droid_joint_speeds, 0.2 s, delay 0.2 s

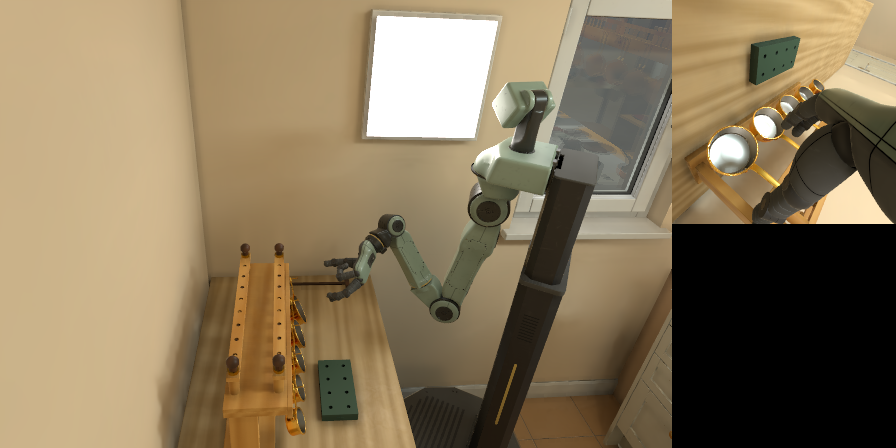R joints -9 3 144 49 -100 -118, 471 229 215, 82 42 -39, -54 78 -30, 108, tips 20 -7 149, 31 120 150, 8 120 150, -13 48 80. Torso joints 562. Base. Camera -58 1352 1147, 36 -78 -51, -89 -45 5

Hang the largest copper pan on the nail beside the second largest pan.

[0.00, 0.01, 0.01, 0.00, -0.01, 0.01, 0.05, 0.000, 0.000, 0.000, 0.000, 0.000, 0.000, 0.000, 0.000, 0.000, 0.000, 0.000, 0.000, 0.000, 0.000, 0.000, 0.00]
